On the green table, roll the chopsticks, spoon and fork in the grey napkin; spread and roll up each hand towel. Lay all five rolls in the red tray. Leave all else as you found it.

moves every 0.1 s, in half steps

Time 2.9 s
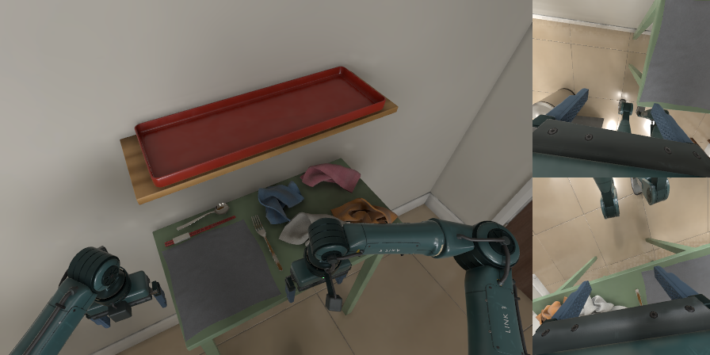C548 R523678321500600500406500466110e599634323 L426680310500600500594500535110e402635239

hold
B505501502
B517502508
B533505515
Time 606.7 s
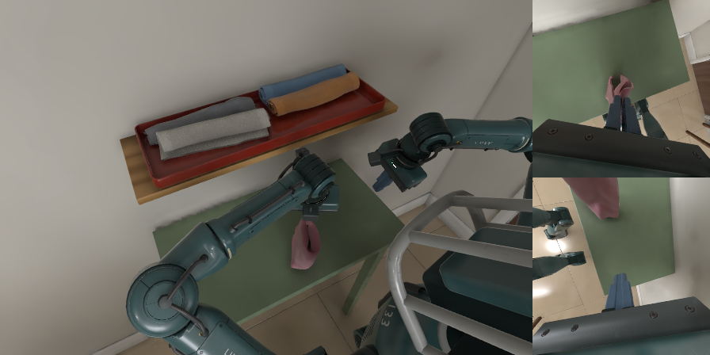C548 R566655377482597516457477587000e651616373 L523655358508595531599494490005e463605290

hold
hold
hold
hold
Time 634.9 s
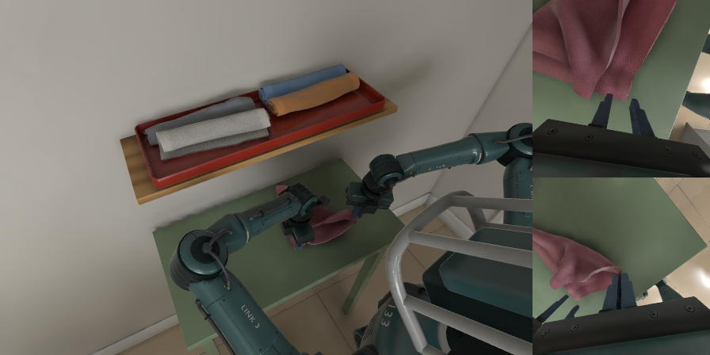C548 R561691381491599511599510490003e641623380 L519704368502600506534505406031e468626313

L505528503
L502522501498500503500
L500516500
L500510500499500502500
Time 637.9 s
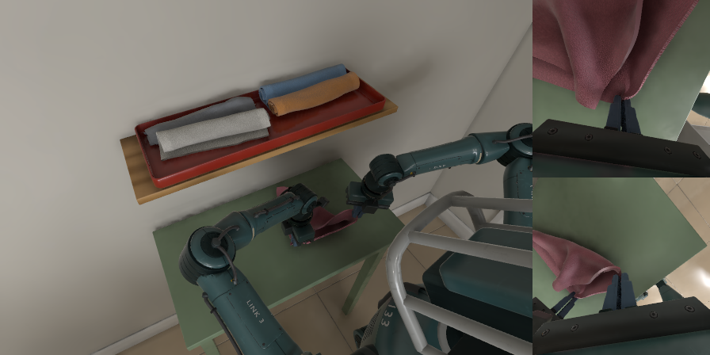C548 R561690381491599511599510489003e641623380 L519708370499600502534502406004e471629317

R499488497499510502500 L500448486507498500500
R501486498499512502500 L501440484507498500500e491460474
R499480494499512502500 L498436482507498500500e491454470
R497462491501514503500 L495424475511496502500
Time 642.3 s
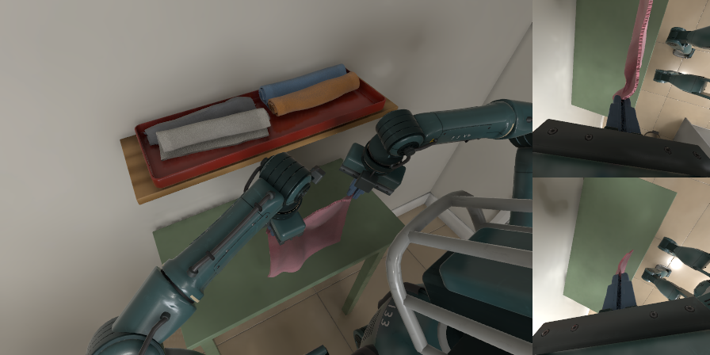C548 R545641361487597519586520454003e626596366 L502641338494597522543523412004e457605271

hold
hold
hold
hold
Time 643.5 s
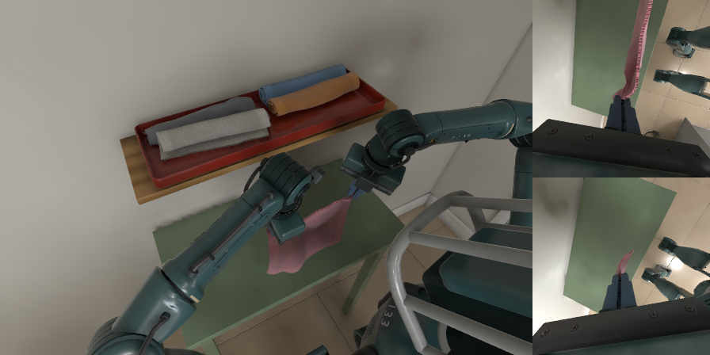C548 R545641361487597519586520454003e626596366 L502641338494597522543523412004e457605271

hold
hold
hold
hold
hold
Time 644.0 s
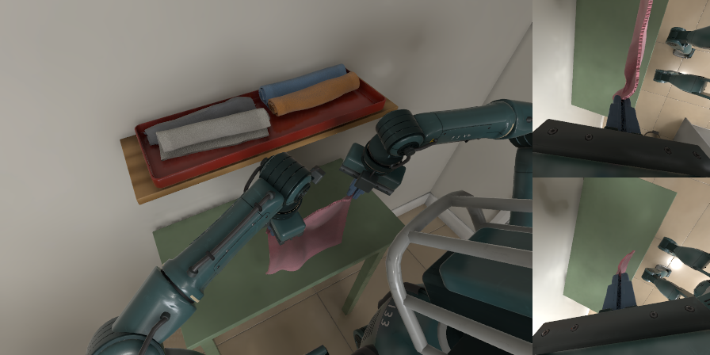C548 R545641361487597519586520454003e626596366 L502641338494597522543523412004e457605271

hold
hold
hold
hold
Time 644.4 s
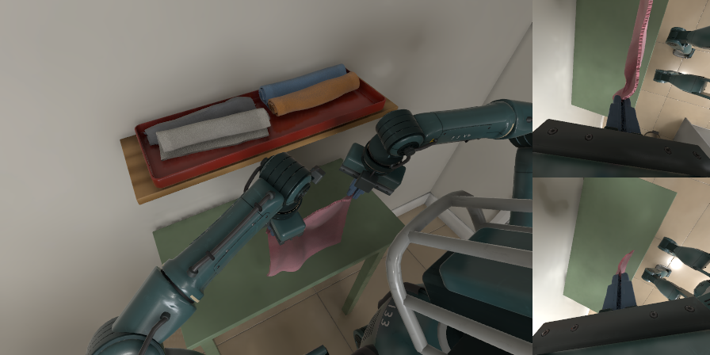C548 R545641361487597519586520454003e626596366 L502641338494597522543523412004e457605271

hold
R505512496500506500500 L500512493499500502500e501496496
R509526494498510499500 L499526487496498502500e497500493
R510532492499512497500 L499532484496498502500e496504495
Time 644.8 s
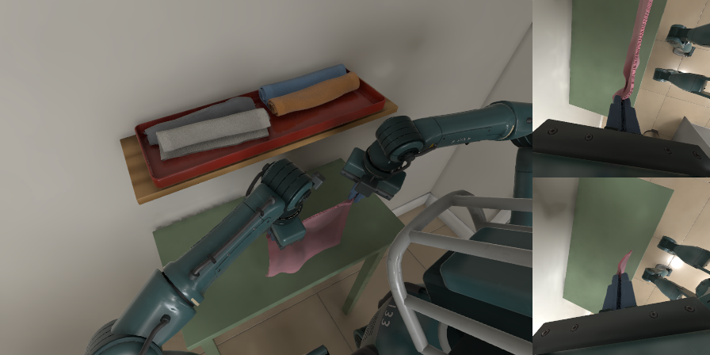C548 R546643360488598519585520451003e627596366 L502643337493598521543522412004e456605270

R511532495499512497500 L497532486496500502500
R503530502 L495530497498500503500
R497528512 L492528512501500503500
R494528520 L490528518
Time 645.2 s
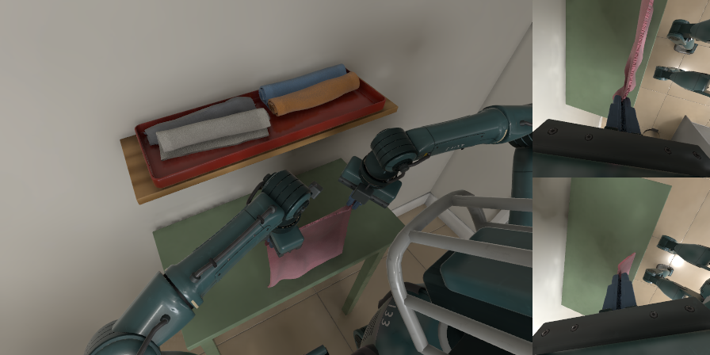C548 R547651361490598519582519446003e626597367 L501651337491598520543522412004e455606271

R493528522503502499500 L489528519503500502500
R489528526508502503500 L486528524507498505500
R486530531509500504500 L482530529508498506500
R485530533509500504500 L483530532509500504500
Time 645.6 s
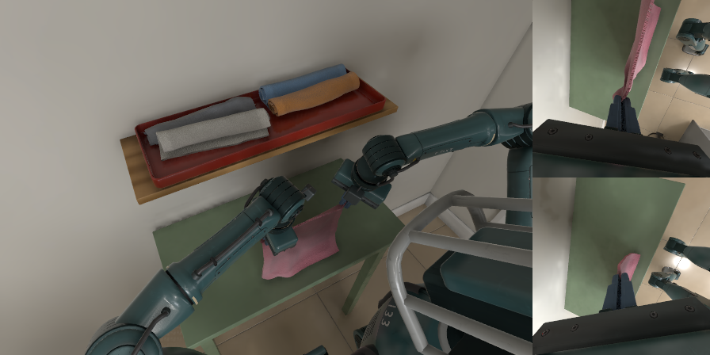C548 R544657366488596523582523447003e625599369 L498657342489596524543526413004e454609273

R485530533509500504500 L483532532511500505500
R485530533511500505500 L482530534510500507500e499506509
R483532535511500505500e491506503 L482530534510500507500
R485536536509500504500 L481534535508500506500
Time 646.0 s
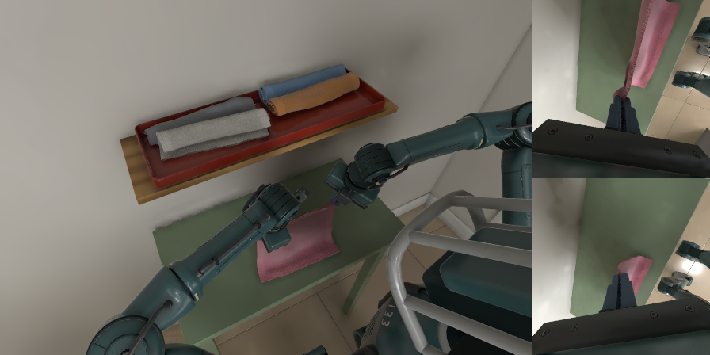C548 R541663373485594529581529448003e623601371 L495663349486594530541533415004e453611275

R484538538508500503500 L481540535507500505500
R483540539506500502500 L481542535505500503500
R483540539506500502500 L481540535505500503500
R484540538506502502500 L480540537508500503500
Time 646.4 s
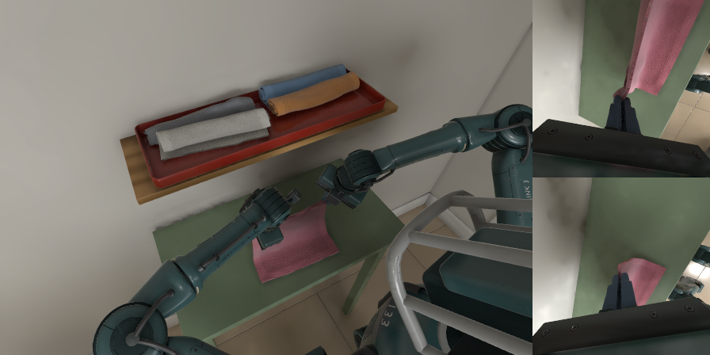C548 R537672381483593534580533450003e620605373 L491672357484592534540538417004e452615280

R484542538506502502500 L480540537507500505500
R481540538508500503500 L478542536505500503500e499512519
R483540539 L480540537505500503500
R483544539 L478542539
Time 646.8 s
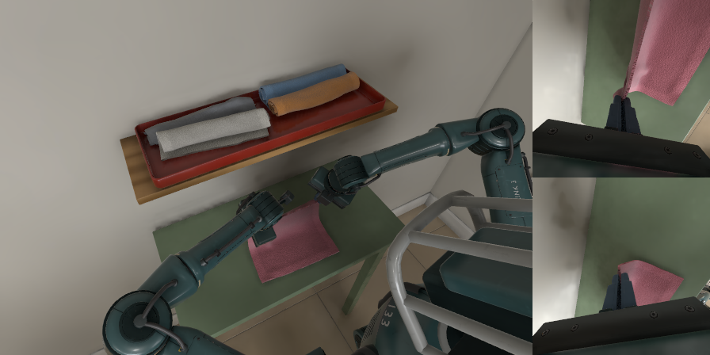C548 R533681389482591537580536451003e616610376 L487681365482591538540542418004e452618284

R481546542498500499500 L477546540498498499500
R481546545 L477548540496500499500
R482546544497500498500 L477546540496500499500
R482546544497500498500 L477546540496500499500
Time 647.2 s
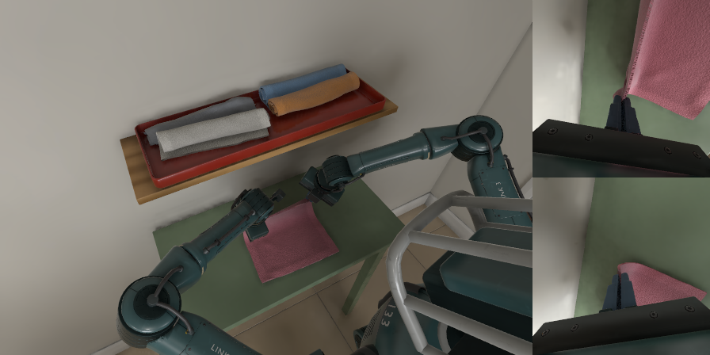C548 R529691398483592534580533450003e611617380 L483691374483592535540539417004e453623291

R482546544497502498500 L477546540496500499500
R484542538493502495500 L481542535492500497500
R487538533490500493500 L481536531489500495500e513518533
R489534531487500494500 L482534529487500494500e515518535
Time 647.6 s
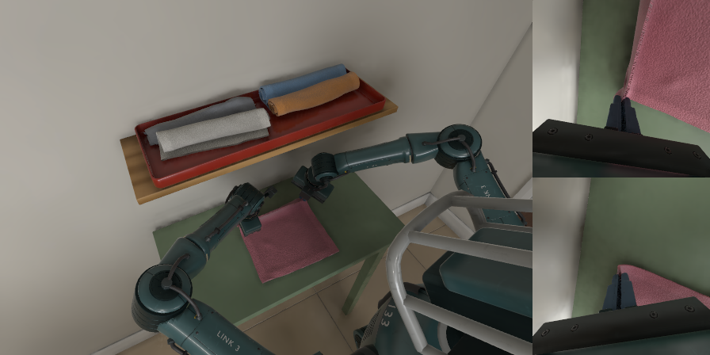C548 R525700405486595529581528448003e606625382 L479700381487595529541532415004e455628298

R489534531486500493500 L484534528486498495500e515522535
R489534531487500491500 L482534526485498494500e517526536
R489532531488500492500 L483532525487500494500e516526533
R494520520493500495500 L490520515492500497500
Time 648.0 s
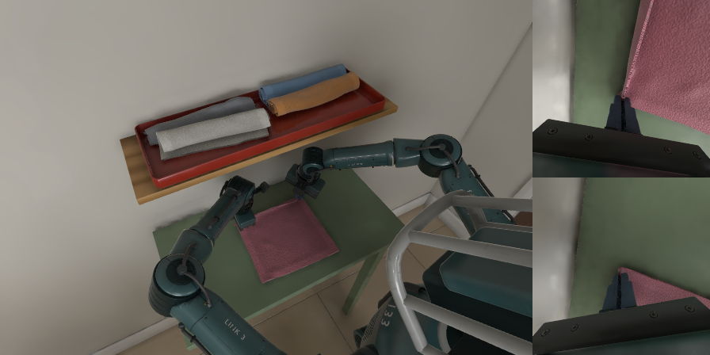C548 R522707411490598519582519446003e599633383 L477707387491598520543522412003e458633306

hold
L497500501
hold
R502500504
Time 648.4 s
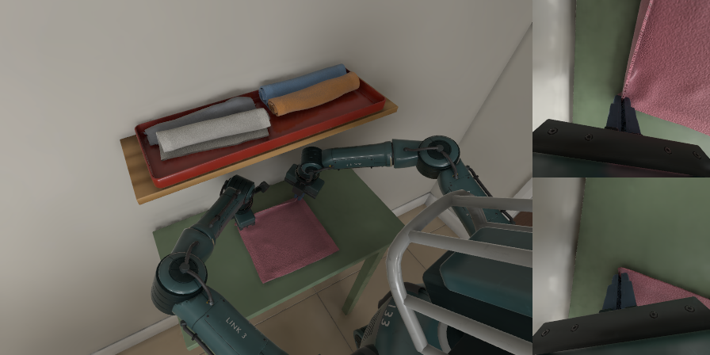C548 R522707411490598519582519446003e599634383 L477707387491598519543521412003e459634307

R502500504498502499513 L496500499500500500513
R501500506 L497500501
R499500504501500498500 L496500502
R496500502 L498498506
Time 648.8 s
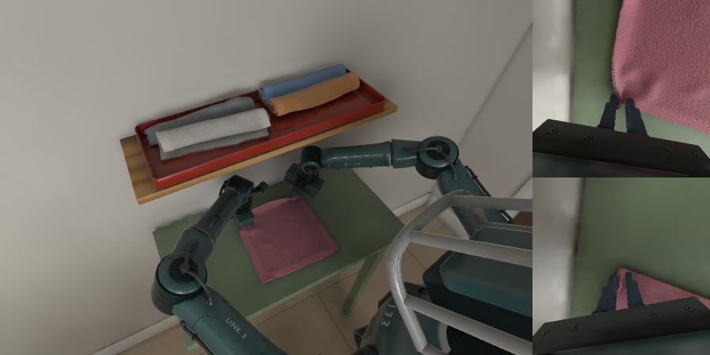C548 R522707411491598519582518446016e598634383 L476707387491598519543521412016e459634307

R495500504500500500506 L500498507499500502506
R492500512502500501500 L497500512
R490500518503500502500 L492500519503500502500
R491500520504500501500 L490498522
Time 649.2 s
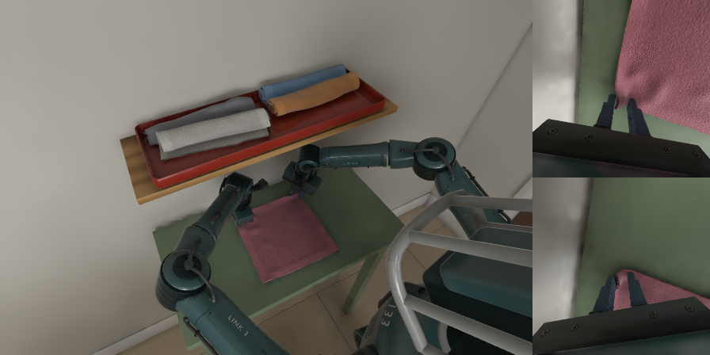C548 R520707414490597520582520446022e597635382 L475707390490597520543523412022e460635309

R491496520504498501508 L490494518504500501508
R495476511506486499500 L494476508506500502500
R500456500507474497500 L500458500
R505462489506468495500 L506462492
